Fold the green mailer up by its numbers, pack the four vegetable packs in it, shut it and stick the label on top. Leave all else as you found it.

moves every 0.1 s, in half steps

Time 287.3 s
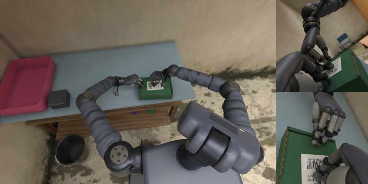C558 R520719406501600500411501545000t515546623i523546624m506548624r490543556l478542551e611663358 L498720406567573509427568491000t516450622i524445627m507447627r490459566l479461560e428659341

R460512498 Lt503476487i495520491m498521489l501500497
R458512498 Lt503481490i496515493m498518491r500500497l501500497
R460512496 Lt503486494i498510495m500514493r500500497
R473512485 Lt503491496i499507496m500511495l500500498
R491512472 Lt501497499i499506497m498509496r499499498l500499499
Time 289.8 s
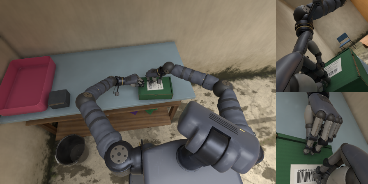C558 R513719411501600499411501545000t514543621i524547624m504548624r490541560l479540554e603663360 L498720406567574509427567491000t515452622i524447626m506449627r490459562l478460556e428659341

R470490499m500504502 L500476502
R488474499t499498500 L498468500i498505499m500504497
R498474500t499499500r500500501 L500478498t500497499i498506498m500505496
Rt501512496i497494498m500494497l500500501 Lt501496498r500500499
Rt503524489i495488494m500488493r499500500l500501500 Lt501495498i498507497m499506496l501500499
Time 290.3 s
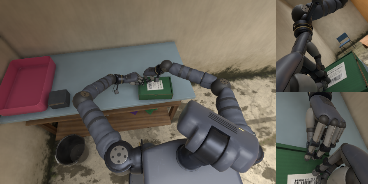C558 R510715411501600499411501545000t514545620i525549625m504550625r490541561l479540555e600661361 L498715406567574509426567490000t516452622i524447626m506449626r490459562l478460556e426655340

Rt504528486i494486493m499486491r499501498l500501498 Lt501494498i498508497m499507496
Rt502516492i497492496m501492495 Lt501493497r500500499
R500500498t500501500i499500500m501499500r500501497l500501498 Lt500501500i499504498m500503498r500500497l500500498
Rt497492504i500503501m499503502l500501498 L500498496t500503501i500503499m500502499
Rt498486506i500505502m501506504r500501498 L500498496i500502499r500499499
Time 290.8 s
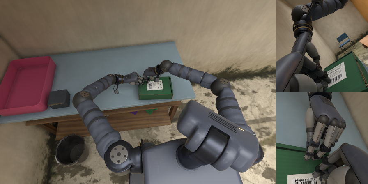C558 R510715411501600499411501545000t515555617i525548624m504546623r490543557l478542552e600661361 L498715405567574509427567490000t515453622i524447626m506449626r490459559l479460554e426655340

Rr500500499
Ri501502501r500499501l501499501 Lt500502500l500500501
Rt497488504i501502501r500499502l501499502 Lm500502499r500500501
Rr500499503l501499503
R508492500t496487504i502503501m500505502l501500502e510490500 L494490496t500504501i500501500m499500500
R534464496500500502500t496475506i503513503m501518505r500500502l501499502e538476498 L470460491500496502500t499516503i501489502m500487502r500500502l501500501
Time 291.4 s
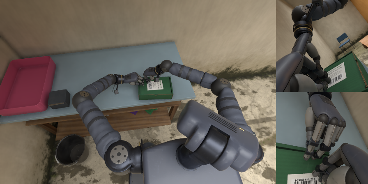C558 R511715411501600499411502545000t516553618i526549625m504546624r490542560l479541554e600661361 L498714405567574509427567490000t516453622i525447626m506449626r490458560l478460555e425654340

R562442491502502504500t496459506i503533504m499536505r500501503l501499504 L445436483498490506500t499534504i503472503m500472503l500500502
R585450480504504506500t496458505i501540502m498542504r500501504l500500503 L428440465496482508500t500541501i501468501m500463500
R599470473504504508500t499466500i499529499m500525499r500500502l500500503 L420452454496476510500i500474498m500473498r500500502l500500502e420462406
R603484471504504510500t501481499i498514498m501515497r500500502 L416462450497472512500t500516498i497485497m500485497e421474390
R601484473504504510500t501491500i498508498m502506498r500499501 L426466459498474510500r500500502l500500502e439480401
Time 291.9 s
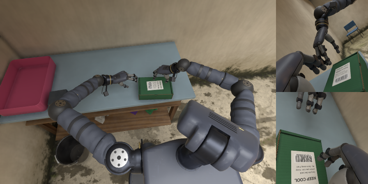C558 R533704406495600503413494548071t512503623i528590628m504588627r490542564l479540558e625657354 L478700397558579518424561476070t515496624i526412626m505411626r490459563l478460557e407643319

R603484473504504510500t501498500i498503498l500499501 L459482476r500500502e469492443
R605484473504506510500t501500500i498500498m501501499r500499501 L488494493t500500501i499500500m501500500
R605486473504506510500t501501500i498498499m501500499 Lr500501501l501501501
R603484475504504510500r500499501
R601484471504504510500t501501501r500499501e574490416 Lr500501501
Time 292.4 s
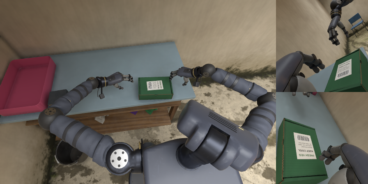C558 R557700400487599509416484551075t514502623i525592626m506592626r490541565l478539559e651657335 L473698394555581521425559471073t515498625i524409626m506409626r490459565l479460559e403642312

R589484474504504508500e560486423
R551492486t501501501i499499500m500499500
hold
R498502504498500500500
hold
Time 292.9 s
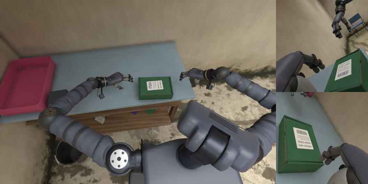C558 R572698396483598511418479553073t515503625i524591626m506591625r490540566l478539559e658655324 L473698394555581521425559471073t515497625i524409626m506409626r490460566l479461559e403642312

hold
hold
hold
R502500500
hold
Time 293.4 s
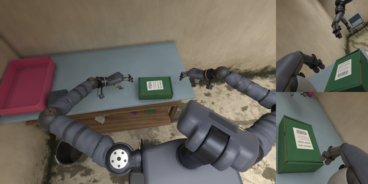C558 R572698396483598511418479553073t515503625i523591626m506591625r490540566l478539559e658655324 L473698394555581521425559471073t515497625i524409626m506409626r490460566l479461559e403642312

hold
hold
hold
hold
hold
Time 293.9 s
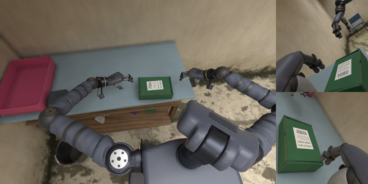C558 R572698396483598511418479553073t515503625i523591626m506591625r490540566l478539559e659655324 L473698394555581521425559471073t515497625i524410626m506409626r490460566l479461559e403642312

hold
hold
hold
hold
hold
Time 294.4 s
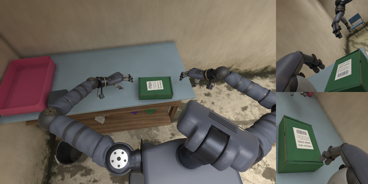C558 R572698396483598511418479553073t515503625i523591626m506591625r490540566l478539559e659655324 L473698394555581521425559471073t515497625i524409626m506409626r490460566l479461559e403642312

done
